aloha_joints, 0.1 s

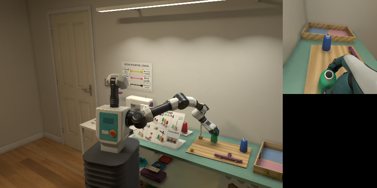R joints -46 130 58 -84 55 -42, 488 -686 108, 37 -28 -89, -60 -80 0, 39, tips 14 19 124, 24 73 125, 6 73 125, -10 42 56, -22 42 51. Torso joints 251. Base. Camera -1325 -689 912, 91 32 -26, 33 -94 -2
[-0.808, 2.267, 1.008, -1.474, 0.966, -0.731, 0.40, 0.014, 0.019, 0.124, 0.024, 0.073, 0.125, 0.006, 0.073, 0.125, -0.010, 0.042, 0.056, -0.022, 0.042, 0.051, 0.251, 0.000, 0.000, 0.000]

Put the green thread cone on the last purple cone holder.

[-0.683, 2.265, 1.038, -1.490, 1.086, -0.758, 0.25, 0.016, 0.041, 0.119, 0.022, 0.062, 0.123, 0.006, 0.062, 0.122, -0.010, 0.042, 0.057, -0.021, 0.042, 0.052, 0.252, 0.000, 0.000, 0.000]
